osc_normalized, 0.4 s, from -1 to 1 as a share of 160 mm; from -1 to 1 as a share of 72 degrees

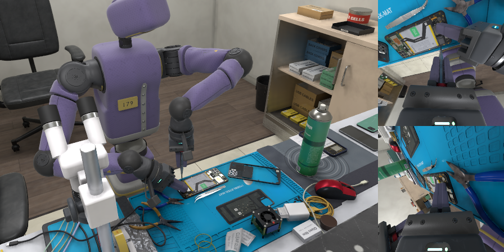R 355 34 22, 31 74 -60, -23 -56 -80, 0. L 314 53 79, 1 0 -100, -44 -90 0, 8. Camera 967 -290 666, -74 41 -53, 49 87 1

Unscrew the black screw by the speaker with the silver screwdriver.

[0.000, 0.000, 0.000, 0.000, 0.000, 0.000, 1.00, 0.001, 0.002, 0.000, 0.002, 0.001, 0.704, 1.00]
